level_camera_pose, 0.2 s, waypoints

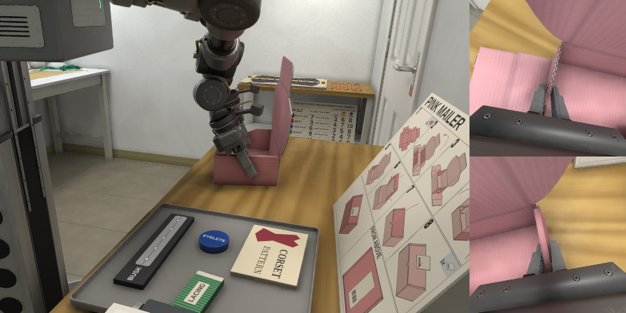R 49 342 826, 49 87 -1, -3 0 -100, 13. L 46 345 1072, 42 91 -1, -3 0 -100, 14. Base. Camera 383, 1 35 94, 100 -3 0
R512585456549587499497500400013 L511586518542591499497500400014 B500500500

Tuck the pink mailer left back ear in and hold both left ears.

R512586456549587499497500400009 L511586518542591499497500400000
